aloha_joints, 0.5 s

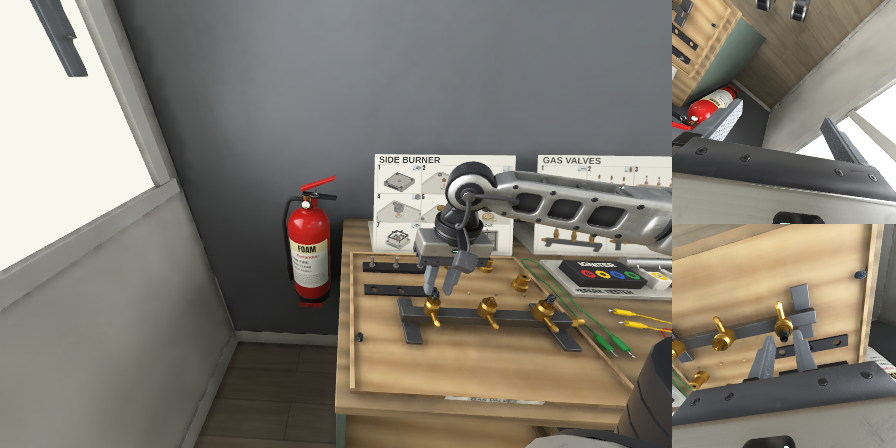R joints 77 91 -75 126 -89 91 -114, 311 -373 120, 0 0 -100, 52 85 0, 25. L joints 147 3 -133 45 -27 111 -150, 455 100 476, 0 0 -100, 0 100 0, 110. Torso joints 429. Base. Head -29 32. Camera 119 -43 464, 75 -41 -52, -48 -88 0
[2.568, 0.057, -2.329, 0.778, -0.475, 1.937, -2.614, 1.00, 1.338, 1.595, -1.318, 2.200, -1.556, 1.584, -1.986, 0.23, 0.429, 0.000, 0.000, 0.000, -0.501, 0.551]

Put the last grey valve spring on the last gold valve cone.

[2.567, 0.056, -2.329, 0.777, -0.475, 1.938, -2.615, 1.00, 1.341, 1.422, -1.283, 2.241, -1.562, 1.639, -1.779, 0.23, 0.429, 0.000, 0.000, 0.000, -0.501, 0.551]
